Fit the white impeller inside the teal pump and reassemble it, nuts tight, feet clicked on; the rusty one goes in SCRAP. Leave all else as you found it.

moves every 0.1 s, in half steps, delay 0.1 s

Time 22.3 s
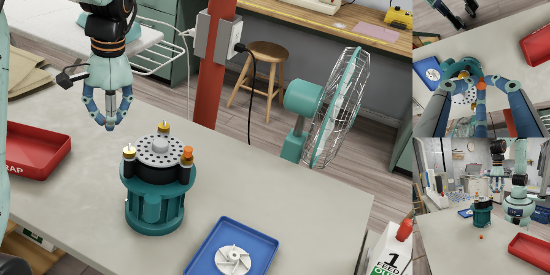C535 R464618422501600499475501597012t500486646i512507647m487507647e448520343

R428558536501516503500
R453582524501516503500i488494494
R476598513502514501500
R492606504500514500500
R500606500500514500500
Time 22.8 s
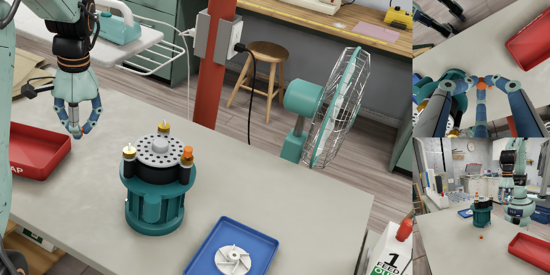C535 R448636430500600500489500599013t500486646i512507647m487507647e446526357

R502608501502514501500
R500608500502512501500
R500604500502512501500
R500602500500512500500
R500582500500510500500
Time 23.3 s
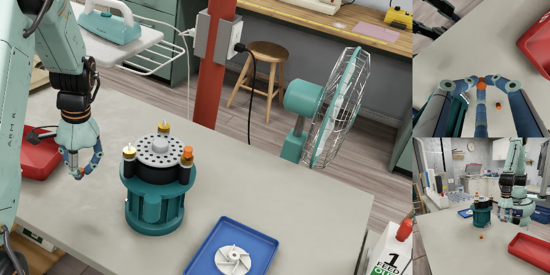C535 R447662430500600500500500600013t500486646i512507647m487507647e446536373

R500564500502508501500
R500540500
R500522500
hold
hold
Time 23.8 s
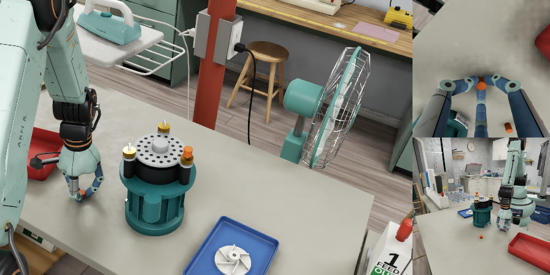C535 R447680430500600500507500600012t500486646i512507647m487507647e446544382

Rt500506498i491495496m509496496
Rt500502499i497498499m503499499
Rt500499500i501501500m499501500
Rt500497500i503502500m497502500
Rt500495500i504503500m496503500
Rt500486500i512507500m488507500
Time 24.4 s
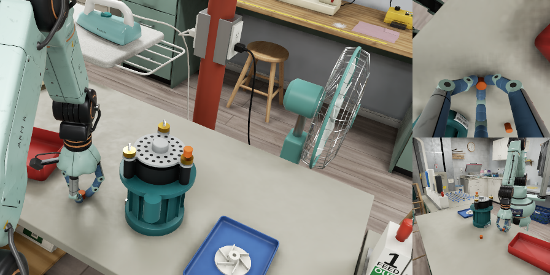C535 R447680430500600500507500600015t500484646i513508647m486508647e446544382

Rt500484500i514508500m487508500
Rt500486500i513507500m488507500
Rt500491500i509505500m492505500
Rt500498501i503502500m497502500
Rt500502500i496498499m504498499
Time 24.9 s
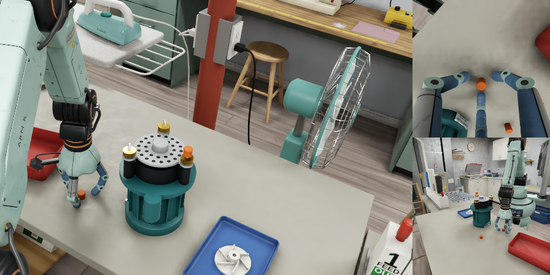C535 R447680430500600500507500600046t500468646i527515646m473515646e446544382

Rt500507499i490494498m510494498
Rt500510498i487493497m513493497
Rt500507498m509495497
R500498500t500506499i493496498m507496498
R500488500t500496502i507504503m493504503
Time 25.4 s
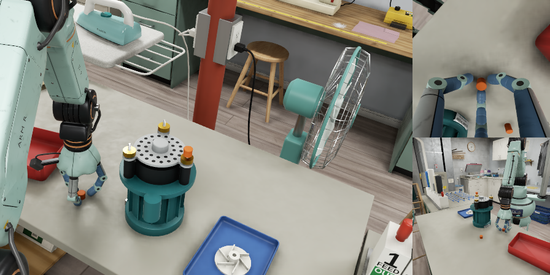C535 R447680430500600500507500600029t500475645i519511644m482511644e446544382

R500474500500502500500m491505504
R501450498500504500500
R501426498500506500500
R500408500500506500500
R500400500498506499500
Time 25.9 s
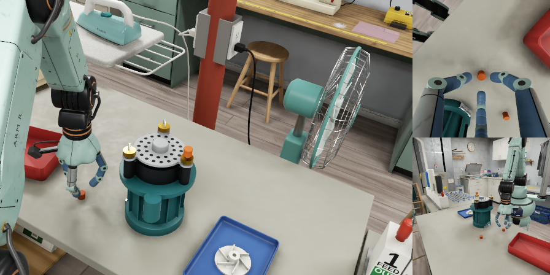C535 R448672430500600500509500600039t500472646i523514646m476514646e446538376

R500396500498508499500
R500394500500508500500
R503396499499508502500
R507398498499508502500
R519402494498508499500
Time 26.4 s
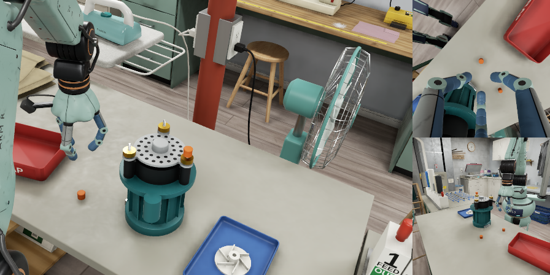C535 R448644430500600501516499599040t500472646i524514646m476514647e446527359

R537408490498508499500
R560426485500510500500
R581448480500510500500
R595472476498508499500
R600488475498508499500
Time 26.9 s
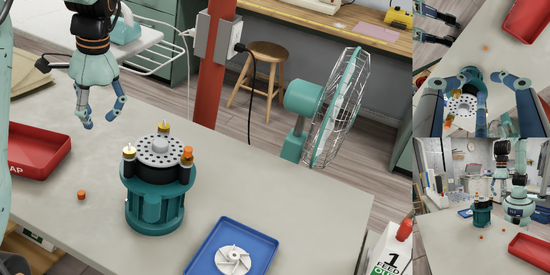C535 R460620426500600501525499597040t500472646i524514646m476514647e448522347

R600498474499508497500
R600500474499508497500
R603502472501508498500
R600502474501506498500
R593500475499506497500
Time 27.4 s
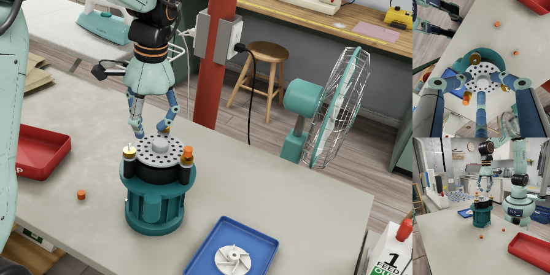C535 R487618419499600500532500595040t500472646i524514646m476514647e453522346

R579500479498506499500
R558500486
R535500491501502498500
R517500495
hold
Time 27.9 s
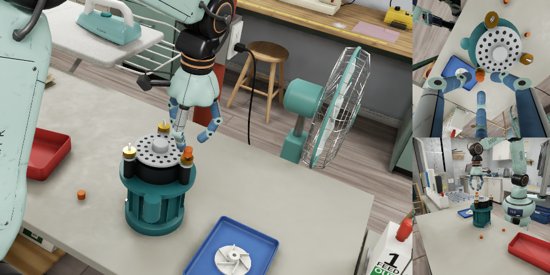C535 R506618414499600500536500593040t500472646i524514646m476514647e458523348

hold
hold
R499508502t500504500i497498500m503498500
R500516500
R500526500t500501500i498499499m502499499
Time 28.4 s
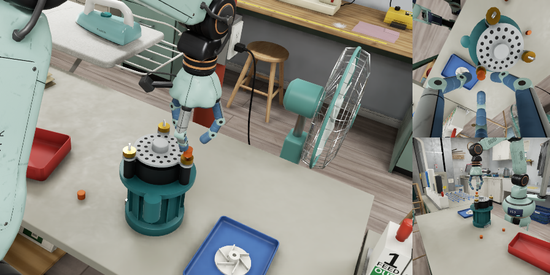C535 R507619414500600500536500593038t500473646i524514646m476514647e458523348

R500530500t500504499i494496498m507496498
R500528500t500501500i498499500m502499500
R500520500t500504499i495497499m505497499
R500510500t500499501i502501501m498501501
Rt500499501
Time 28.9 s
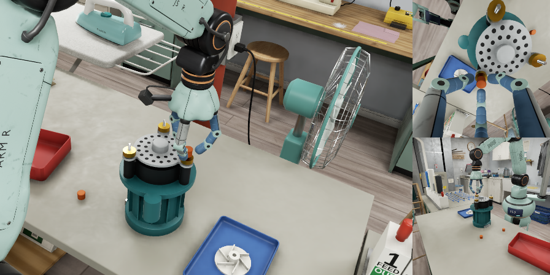C535 R507625414500600500536500593028t500477646i519511646m481511646e460524350

Rm497502501
hold
Rt500505500i497498500m504498500
hold
Rt500505500i496498500
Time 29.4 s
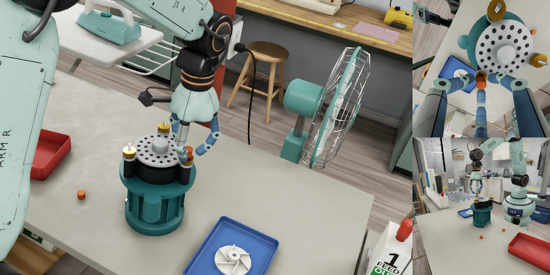C535 R507626414500600500536500593027t500479647i519511646m481511647e460524351

Rt500505500i496498500m504498500
Rt500505500m504498500
Rt500505500i496498500m504498500
Rt500501500i496498500m504497500
Ri499499500m500499500
Rt500506497i495497497m506496496
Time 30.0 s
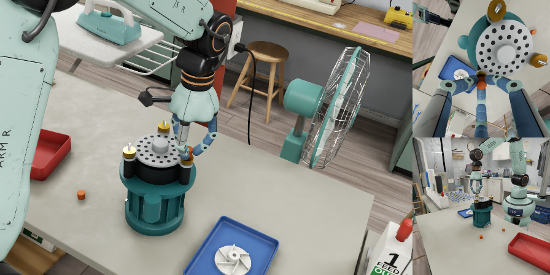C535 R507626414500600500536500593016t500484647i514508647m486508647e460524350

Rt500512494i489494493m512493492
Rt500515493i485491491m517491490
R500496500m516491491
R499492502
R499488502
R500484500
R500478500
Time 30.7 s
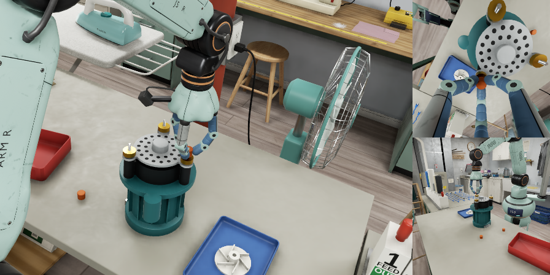C535 R507625414500600500536500593013t500486647i513507646m488507646e460524350

R500482500
R500482500
R500484500
R500490500
hold
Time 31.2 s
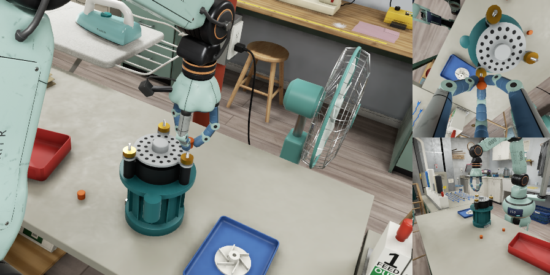C535 R507620414500600500536500593012t500487647i513507646m488508646e459523349

hold
hold
R496500511500502500500t500512494i486493492m514491492
R491500526t500511495i487493493m513492493
R483500549500504500500t500510495i488493494m512492493
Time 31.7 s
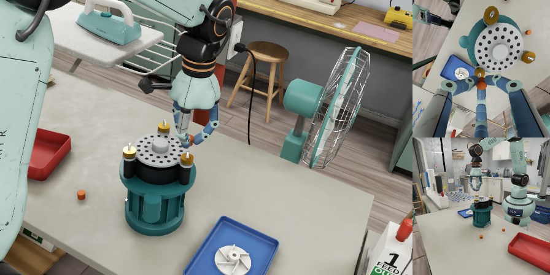C535 R506619415500600500537500593012t500487647i513508646m488507646e459524349

R478500569500506500500i489493494
R472500586500506500500t500509495i489494494m511493493
R469500595500508500500i490494494
R468502599500508500500m511493494
R468502599502508501500t500509496
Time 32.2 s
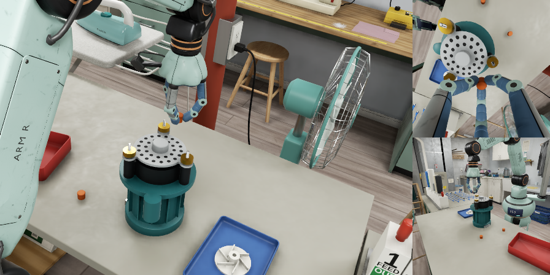C535 R499619437501600499542500591013t500486646i513508646m487507646e461530361

R468506597502508501500
R469514595502508501500i490494495
R472536588502510501500m510493494
R476558576502510501500
R483580554502510501500
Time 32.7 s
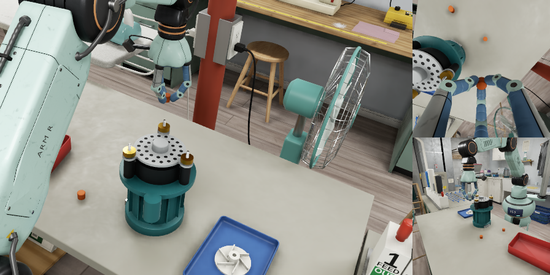C535 R491625462500600499550501587013t500486646i513508646m487507646e463544379

R491594533502510501500
R495602515502508501500
R499604504502508501500
R500602500502508501500
R500604500501508498500
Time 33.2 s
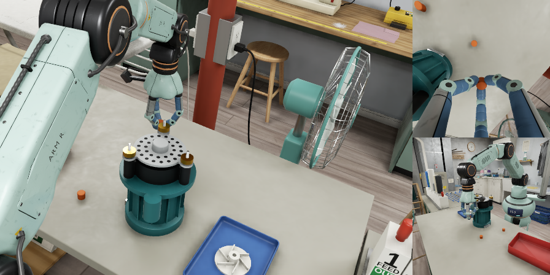C535 R490651468500600500557501582013t500486646i513508646m487507646e464557390

R500602500501508498500
R500596500502506501500
R502578501502506501500
R503558499
R500536500
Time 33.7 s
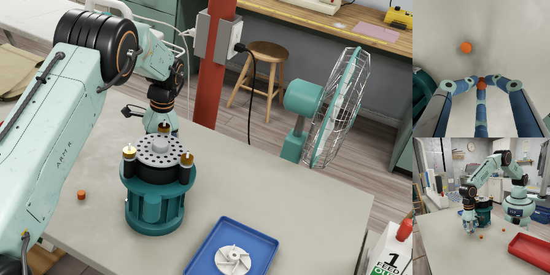C535 R490676468500600500562500578013t500486646i513508646m487507646e466568396

R500520500m511494495
R500508500
hold
hold
R500500500
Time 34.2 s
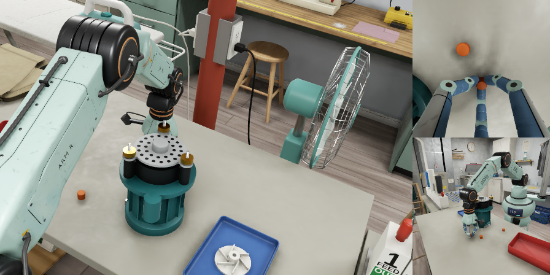C535 R490680468500600500562500578013t500486646i513508646m487508647e467571397

R500504500
R500510500
R500500500
hold
hold
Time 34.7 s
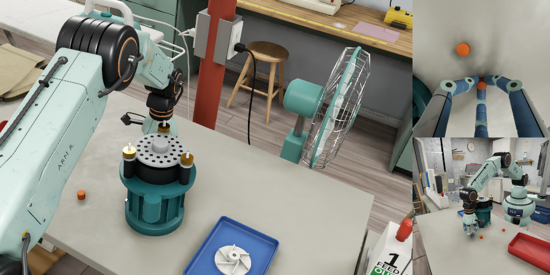C535 R490680468500600500562500578013t500487646i513508646m487508647e467571398

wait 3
Rt500508496i491494495
Rt500504499i495497498m505497498
Rt500499500i500501500m499500500
Rt500498500i502501500m498501500
Rt500496500i504502500m497502500
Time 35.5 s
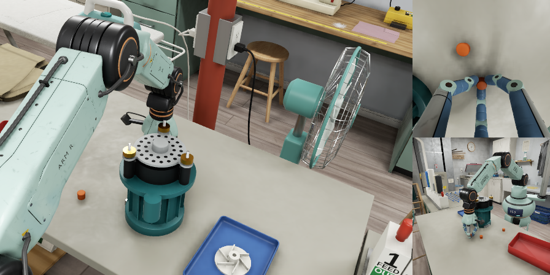C535 R490680468500600500562500578015t500485647i514508646m486508647e467571397

Rt500488500i510506500m490506500
Rm490506500
Rt500490500i505503501m493504500
Rt500494500m498501500
hold
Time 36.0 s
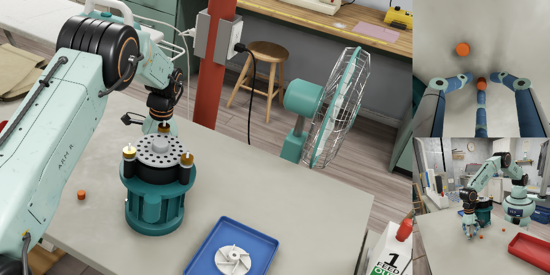C535 R490680468500600500562500578038t500472647i523514647m477513647e467571397

Rt500501500
hold
R500500500t500503500i500500499
R500492500500504500500
R500480500500510500500
R500456500500518500500
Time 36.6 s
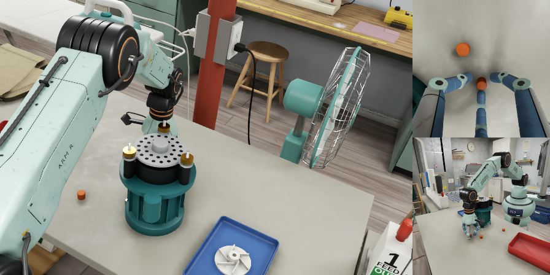C535 R490679468500600500563500578037t500473647i523514646m477513647e467570397

R500432500500528500500
R500412500500538500500
R501400498499544502500
R501392498499546502500
R500392500500544500500
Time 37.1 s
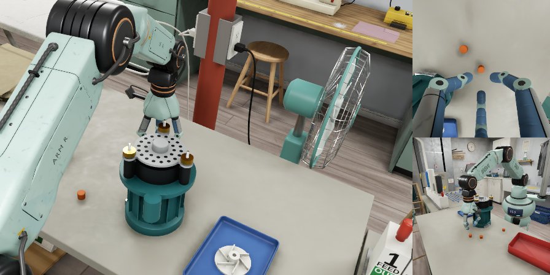C535 R490660468500600500582500557037t500473647i523514646m477513647e465561392

R498392499500544500500
R498392499500546500500
R503396486497550501500
R506404466497556501500
R507428439500556500500
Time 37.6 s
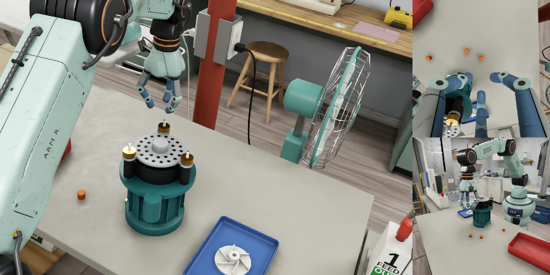C535 R490634468500600501598500521037t500473647i523514646m477513647e463551385

R509458412500554500500
R513482403499550502500
R513494409499542502500
R509504431498532499500
R504512457498522499500
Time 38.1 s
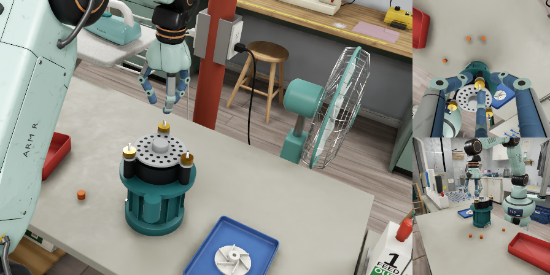C535 R492620448500600501596500472037t500473647i523514646m477513647e460533367

R502512482498512499500
hold
hold
hold
R499508502t500501500m501499500
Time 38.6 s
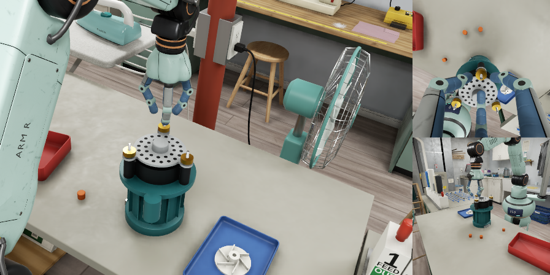C535 R493622439500600500591500458037t500473647i523514646m477513647e460531364

R499516502t500504499i496497499m506497498
R500526500t500501500i499499501m501499500
R500530500t500503499i497498499m504498499
R500528500t500499501i501500501m498501501
R500520500t500499500
